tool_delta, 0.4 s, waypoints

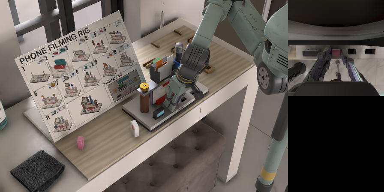R 103 980 1036, -19 96 22, 74 -1 67, 31. Base. Camera 1039, 0 68 74, 100 0 0

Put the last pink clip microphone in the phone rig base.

R505500483500500501504 B500500500
